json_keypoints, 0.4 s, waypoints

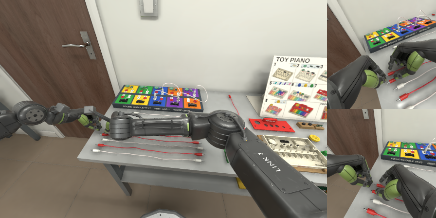R 429 292 37, -1 63 -78, 100 0 -2, 11, tips 15 29 125, 15 66 126, 7 44 74, -10 40 66, -21 39 59. L 429 335 38, -3 -41 -91, -100 7 0, 0, tips 14 -38 125, 18 -50 125, 6 -43 72, -10 -41 64, -21 -39 58. Base. Head 6 42. Camera 104 12 468, 74 7 -67, 10 -100 0
{"right": {"points": [430.2, 216.3, 129.8, 413.3, 292.0, 37.0, 443.9, 291.9, 36.4], "thumb": [14.9, 29.1, 124.6], "index": [15.4, 65.8, 126.0], "middle": [6.5, 43.6, 74.3], "ring": [-9.9, 40.1, 65.9], "little": [-21.1, 39.2, 59.4]}, "left": {"points": [432.5, 384.4, 147.6, 419.3, 335.6, 38.4, 439.3, 334.1, 38.4], "thumb": [14.4, -38.5, 124.5], "index": [17.6, -49.6, 125.0], "middle": [6.1, -43.5, 71.6], "ring": [-9.7, -40.8, 63.8], "little": [-21.2, -39.4, 57.7]}, "base": [0.0, 0.0, 0.000], "head": [0.100, 0.733]}

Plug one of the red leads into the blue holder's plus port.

{"right": {"points": [438.1, 217.2, 113.9, 423.2, 292.8, 21.0, 450.0, 292.7, 20.5], "thumb": [14.9, 30.5, 124.6], "index": [15.4, 64.4, 126.0], "middle": [6.5, 43.6, 74.4], "ring": [-9.9, 40.1, 66.8], "little": [-20.8, 39.2, 59.5]}, "left": {"points": [442.9, 375.6, 135.6, 429.8, 326.7, 26.3, 450.7, 325.1, 26.5], "thumb": [14.5, -42.4, 123.4], "index": [17.5, -50.8, 125.1], "middle": [6.1, -43.5, 71.2], "ring": [-9.7, -40.9, 63.9], "little": [-21.0, -39.4, 57.8]}, "base": [0.2, 0.4, 0.000]}
